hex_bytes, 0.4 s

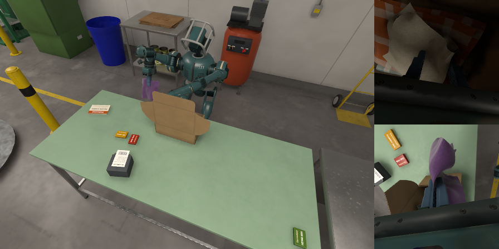R -244 758 1067, -9 96 -26, 34 28 90, 3. L -89 991 921, 20 97 -15, -91 24 34, 44. Base. Camera 1857, 2 74 68, 100 -2 0

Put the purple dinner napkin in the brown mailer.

800800800800800800FFF8107F86E37F480E7FC99E800800800
